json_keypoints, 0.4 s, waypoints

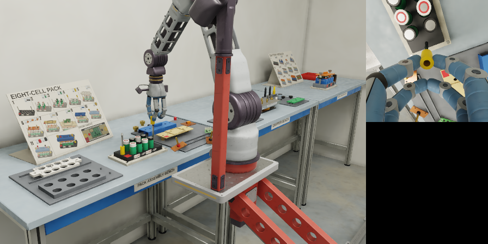R 695 -42 1007, 0 -1 -100, 94 -34 0, 11, tips 19 -13 146, 18 14 146, -18 6 143, -18 -5 143. Base. Camera -374 989 1430, 64 -72 -29, -74 -67 1
{"arm": {"points": [694.9, -41.3, 1127.0, 680.2, -36.8, 1007.0, 709.1, -47.2, 1007.0], "thumb": [18.6, -13.1, 146.2], "index": [18.4, 13.7, 146.2], "middle": [-18.4, 5.5, 142.9], "ring": [-18.4, -5.4, 142.9]}, "base": [0.0, 0.0, 0.000]}

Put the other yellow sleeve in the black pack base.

{"arm": {"points": [696.0, -42.0, 1119.6, 685.5, -39.1, 999.7, 704.2, -46.1, 999.6], "thumb": [18.6, 2.8, 139.1], "index": [18.4, -8.6, 135.8], "middle": [-18.4, -7.9, 136.1], "ring": [-18.4, 8.0, 136.2]}, "base": [0.0, -0.3, 0.000]}
